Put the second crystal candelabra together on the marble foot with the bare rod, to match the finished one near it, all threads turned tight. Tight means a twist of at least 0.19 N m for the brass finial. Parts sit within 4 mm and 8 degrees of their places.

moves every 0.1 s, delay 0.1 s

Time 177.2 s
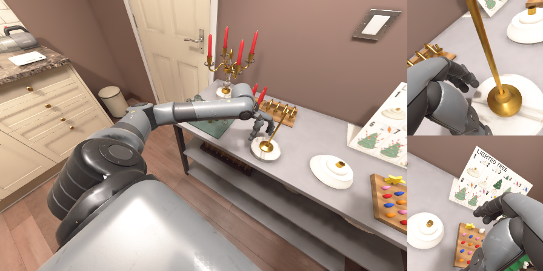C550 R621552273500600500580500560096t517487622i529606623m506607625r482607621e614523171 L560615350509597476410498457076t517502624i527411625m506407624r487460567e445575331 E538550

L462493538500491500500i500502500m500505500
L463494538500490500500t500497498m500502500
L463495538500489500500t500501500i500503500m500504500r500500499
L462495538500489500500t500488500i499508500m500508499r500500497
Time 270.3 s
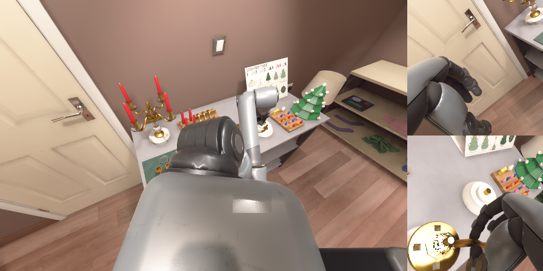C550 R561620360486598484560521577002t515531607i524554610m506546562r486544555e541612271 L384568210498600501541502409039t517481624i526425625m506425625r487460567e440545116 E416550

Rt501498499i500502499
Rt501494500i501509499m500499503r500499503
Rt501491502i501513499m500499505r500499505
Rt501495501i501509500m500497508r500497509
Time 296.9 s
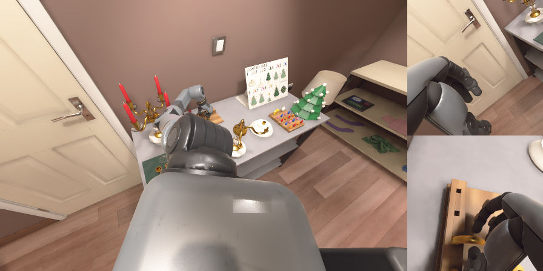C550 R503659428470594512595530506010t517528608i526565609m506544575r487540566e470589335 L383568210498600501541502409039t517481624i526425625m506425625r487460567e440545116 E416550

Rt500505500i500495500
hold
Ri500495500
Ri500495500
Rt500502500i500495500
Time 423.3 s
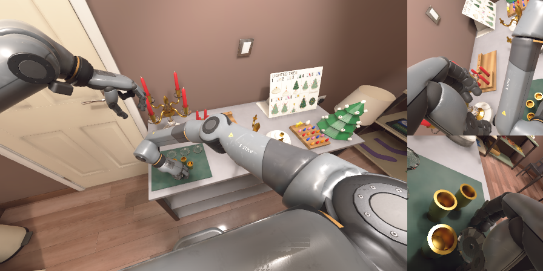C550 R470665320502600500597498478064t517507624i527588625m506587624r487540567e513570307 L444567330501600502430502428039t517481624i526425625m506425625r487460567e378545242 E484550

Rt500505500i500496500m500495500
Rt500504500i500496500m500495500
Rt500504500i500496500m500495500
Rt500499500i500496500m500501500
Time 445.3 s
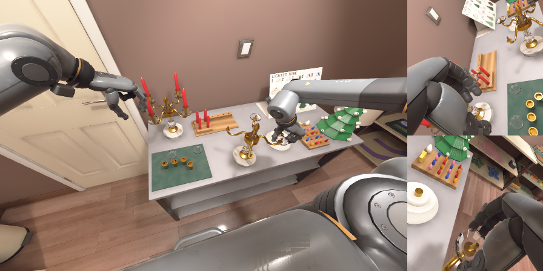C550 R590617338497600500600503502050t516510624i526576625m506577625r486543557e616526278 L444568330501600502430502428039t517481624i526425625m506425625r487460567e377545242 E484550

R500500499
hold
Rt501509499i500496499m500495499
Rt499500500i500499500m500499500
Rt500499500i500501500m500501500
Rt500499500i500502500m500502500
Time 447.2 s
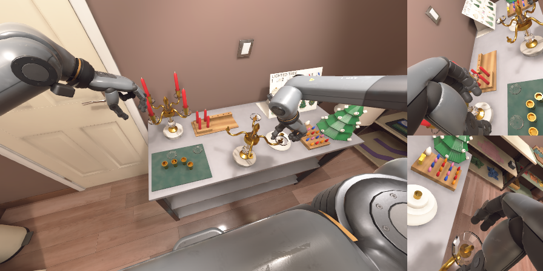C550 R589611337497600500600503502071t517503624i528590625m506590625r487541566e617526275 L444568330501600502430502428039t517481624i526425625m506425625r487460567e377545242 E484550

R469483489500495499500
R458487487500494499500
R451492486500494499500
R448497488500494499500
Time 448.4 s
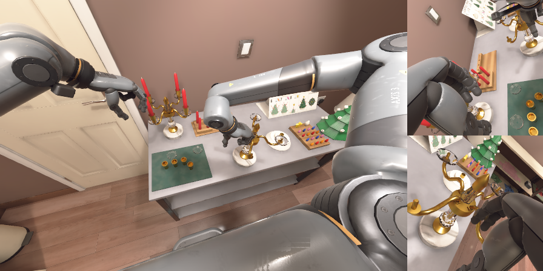C550 R531614331500600500596500529071t517503624i528590625m506590625r487541566e581529315 L444568330501600502430502428039t517481624i526425625m506425625r487460567e378545242 E484550

R458529517500494500500
R461531519500494501500
R464532521501494501500
R466533523501494500500
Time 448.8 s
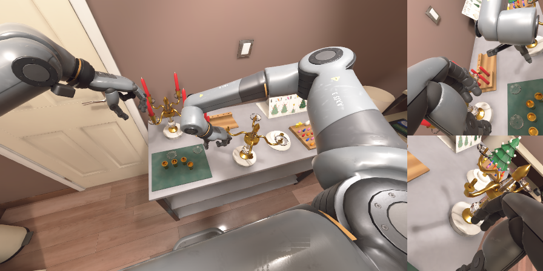C550 R513627339501600500593499537071t517503624i528590625m506590625r487541566e562539322 L444568330501600502430502428039t517481624i526425625m506425625r487460567e378545242 E484550

R468534525501494500500
R471535525501495501500
R475535525501495501500
R482531522501495500500
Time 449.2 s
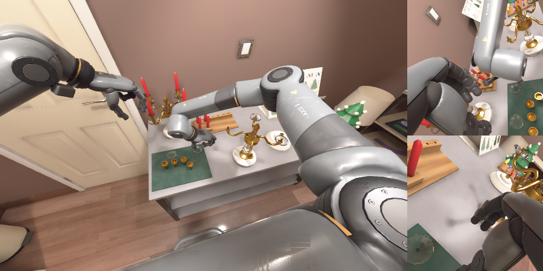C550 R499642349502600500590499544071t517503624i528590625m506590625r487541566e546550322 L444568330501600502430502428039t517481624i526425625m506425625r487460567e378545242 E484550

R489524516501495500500
R495515510
hold
hold
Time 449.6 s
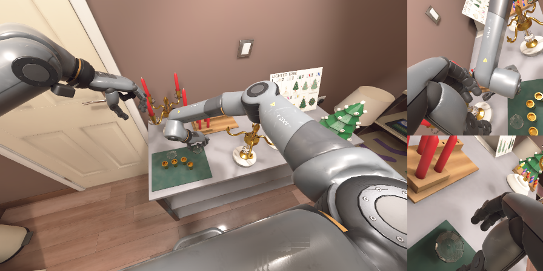C550 R494652355502600500587498549071t517503624i528590625m506590625r487541566e541556321 L444568330501600502430502428039t517481624i526425625m506425625r487460567e378545242 E484550

hold
hold
hold
R500508503t500503500i500498500m500498500
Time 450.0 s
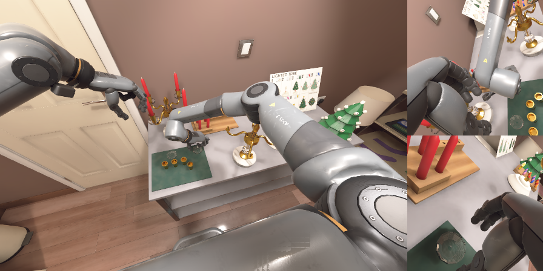C550 R494652355502600501587498549071t517503624i528590625m506590625r487541566e541555321 L444568330501600502430502428039t517481624i526425625m506425625r487460567e378545242 E484550

R500516507500501500500i500499500m500499500
R499521508500502500500t500508500i500497500m500496499r500500498
R498522508t500501500i500501500m500499500r500499500
R499521505500501500500t500506500i500497500m500496500r500500499
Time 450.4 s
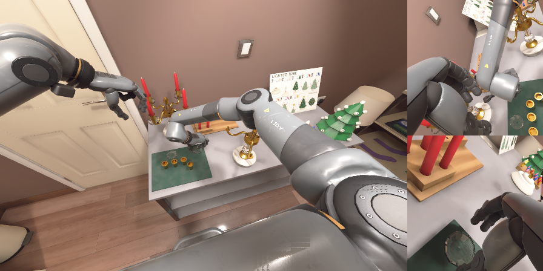C550 R494660358502600501588498547063t517508624i527588625m506587624r487540565e537562320 L444568330501600502430502428039t517481624i526425625m506425625r487460567e377545242 E484550

R500518503t500497500i500499500m500501500r500500501
R500514501i500499500
R500510500r500500501
R501506500
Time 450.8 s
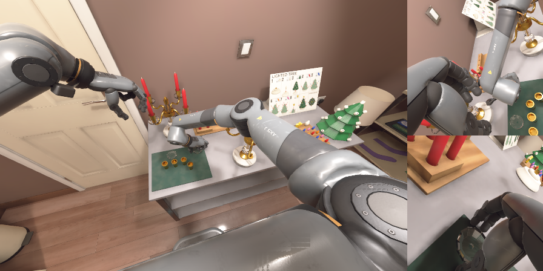C550 R494666359502600501588498547065t517506624i527587625m506588624r487540566e535566318 L444568330501600502430502428039t517481624i526425625m506425625r487460567e377545242 E484550

hold
R500504499
hold
hold
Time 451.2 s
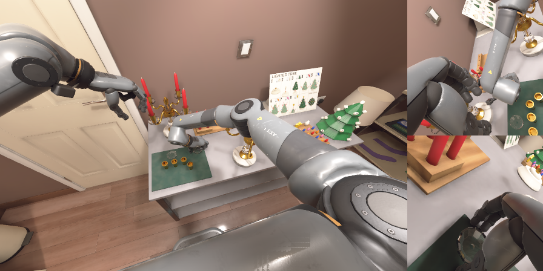C550 R494666359501600501588499547066t517506624i527587625m506589624r487540567e535566318 L444568330501600502430502428039t517481624i526425625m506425625r487460567e377545242 E484550

R500502499
R500501499t500499500m500499501
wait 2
R500501499
hold
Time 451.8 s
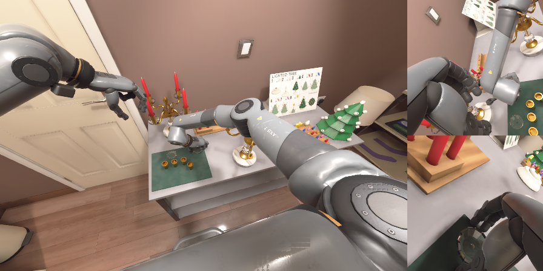C550 R494666359502600501588498547066t517506624i527587625m506588625r487540567e535566318 L444568330501600502430502428039t517481624i526425625m506425625r487460567e377545242 E484550

Rt500502500i500498500m500497500
Rt500505500i500496500m500495500
hold
Rt500505500i500496500m500495500
Rt500505500i500496500m500495500
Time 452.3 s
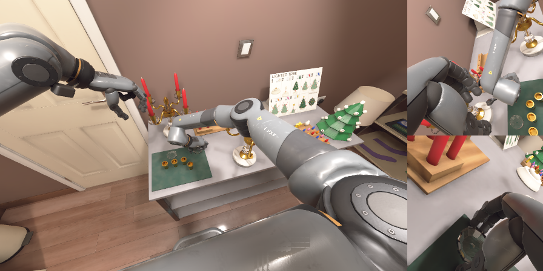C550 R494666359502600501588498547059t517508624i527584625m506584625r487540567e535566318 L444568330501600502430502428039t517481624i526425625m506425625r487460567e378545242 E484550

Rt500505500i500496500m500495500
Ri500495500m500494500
Rt500505500i500495500m500494500
Rt499500500i500495500m500500499
Rt500503500i500499500m500498499
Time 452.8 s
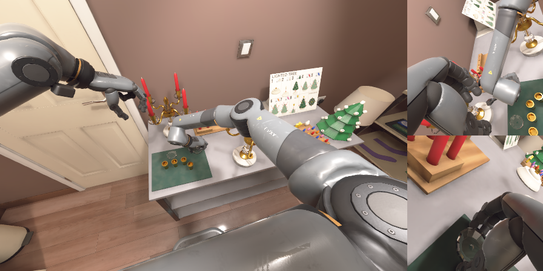C550 R494666359502600501588498547053t517509624i526577625m506580625r487540567e535566318 L444568330501600502430502428039t517481624i526425625m506425625r487460567e377545242 E484550

Rt500509500i500497500m500496499r500500498
Rt501516499i500494499m500492499r500500497
Rt501518498i499492498m500492498
Rt501518498m500491498r500500497
Ri499492499r500500497
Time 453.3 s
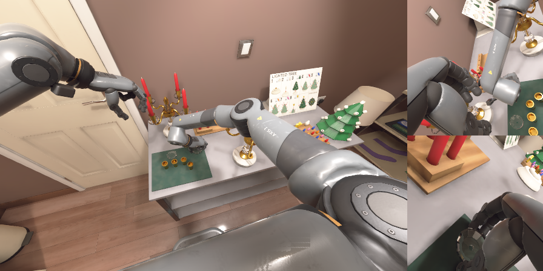C550 R494666359501600501588499547050t517511624i526577624m506578624r487540564e535566318 L444568330501600502430502428039t517481624i526425625m506425625r487460567e378545242 E484550

hold
Rr500500497
R501500500
R501497500
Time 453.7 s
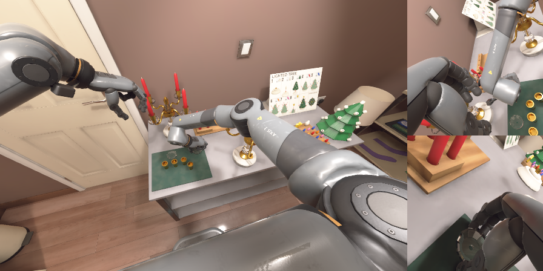C550 R494666359501600501588499547050t517511624i526576625m506578624r487540560e535566318 L444568330501600502430502428039t517481624i526425625m506425625r487460567e378545242 E484550

R501492500r500501498
R501482499
R503472498
R508462496r500501498
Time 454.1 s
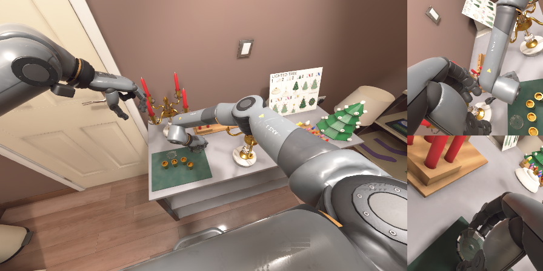C550 R494660358502600501588498547050t517511624i526577625m506578624r487541558e538561320 L444568330501600502430502428039t517481624i526425625m506425625r487460567e378545242 E484550

R513455493500499499500
R516453491
R518454490499499499500
R519454490499499499500
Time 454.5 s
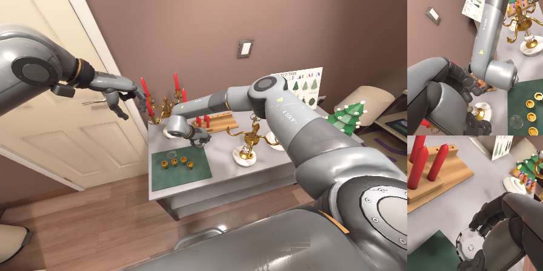C550 R500641355502600501588498548050t517511624i526577625m506578624r487542556e550546323 L444568330501600502430502428039t517481624i526425625m506425625r487460567e377545242 E484550

R520454490499499499500
R522454490
R524455491499499498500
R527458492
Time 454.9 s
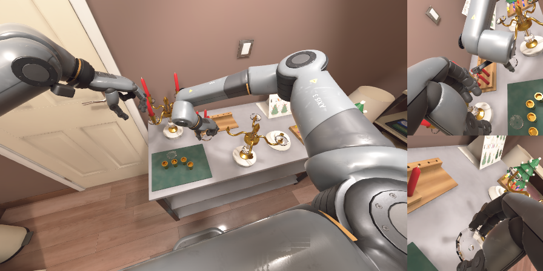C550 R509622351503600501587497549050t517511624i526577625m506578624r487542556e563533321 L444568330501600502430502428039t517481624i526425625m506425625r487460567e378545242 E484550

R530461494499499499500
R533468497499499499500
R534478500
R535492503
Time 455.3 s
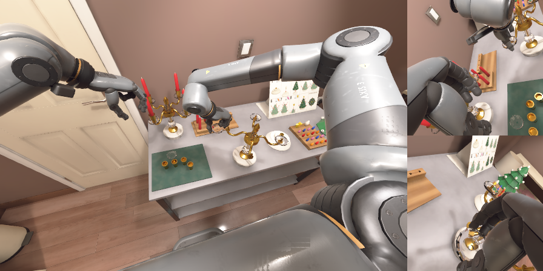C550 R522606349504600500586497551050t517511624i526577625m506578624r487542556e578524314 L444568330501600502430502428039t517481624i526425625m506425625r487460567e377545242 E484550

R532504505500499498500e522496488
R525510505
R516510505
R508507503
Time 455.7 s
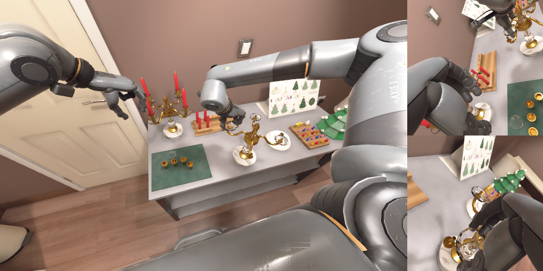C550 R534607351505600500586495551050t517511624i526577625m506578624r487542556e585524310 L444568330501600502430502428039t517481624i526425625m506425625r487460567e377545242 E484550

R503502501
hold
hold
R495500505500500501500
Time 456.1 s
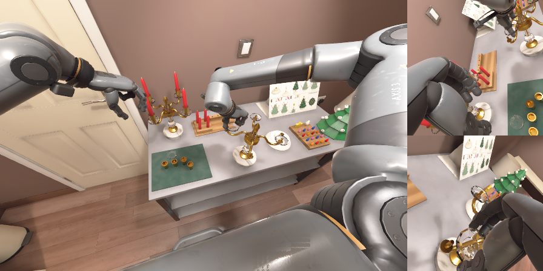C550 R536609351505600500586495551050t517511624i526577625m506578624r487542556e586524310 L444568330501600502430502428039t517481624i526425625m506425625r487460567e378545242 E484550

R491501511
R490501513499500501500
R491500512
R494500507500500501500
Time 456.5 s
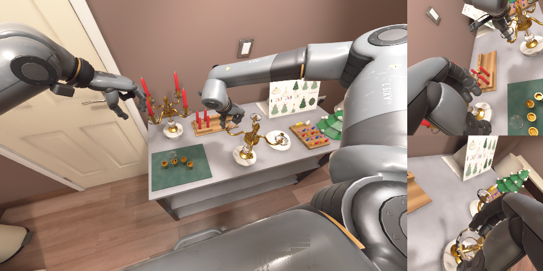C550 R532609356504600499586497551050t517511624i526577625m506578624r487542556e582525313 L444568330501600502430502428039t517481624i526425625m506425625r487460567e378545242 E484550

hold
hold
hold
hold
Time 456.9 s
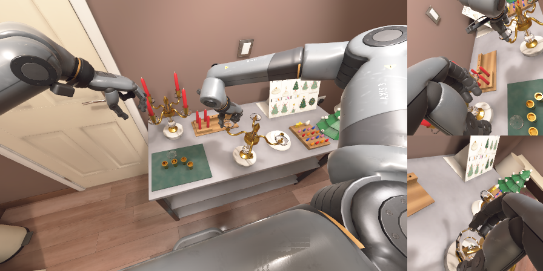C550 R531609357503600499586497551050t517511624i526577625m506578624r487542556e582525313 L444568330501600502430502428039t517481624i526425625m506425625r487460567e377545242 E484550

R500502500
R501505500
R501505499
R500504500
